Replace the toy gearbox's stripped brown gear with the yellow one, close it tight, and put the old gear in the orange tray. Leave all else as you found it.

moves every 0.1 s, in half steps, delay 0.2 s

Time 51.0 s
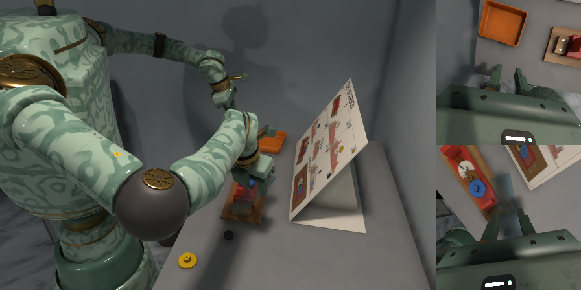C531 R517634401520595525577500437039e473568326 L509625506533594504472514405028e439568554

R501576441500524500500
R500566449500524500500e479516486
R501552461500522500500
R500536480500514498500
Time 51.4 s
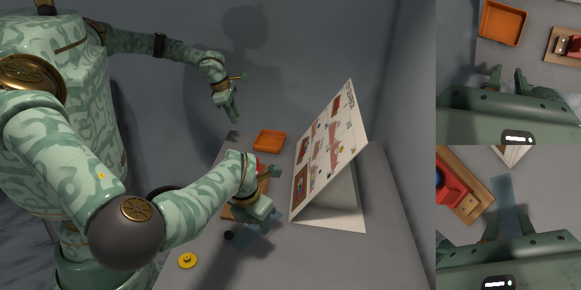C531 R518648390524595522566501425039e467573321 L509625506533594504472514405028e439568554

R498524492
R498514498
R500508502
R500504502
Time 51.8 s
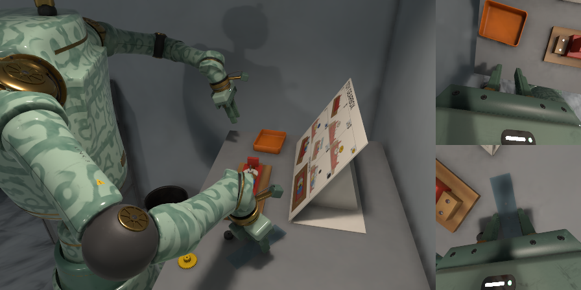C531 R518654387526595520561500421039e465576321 L509625506533594504472514405028e439568554

hold
hold
R498498500500500500519
hold
hold
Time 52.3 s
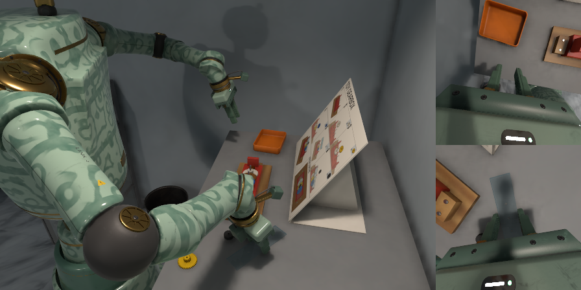C531 R518655387526595520561500421048e465576321 L509625506533594504472514405028e439568554

R500496500
R500494500
R500492500
R500484500
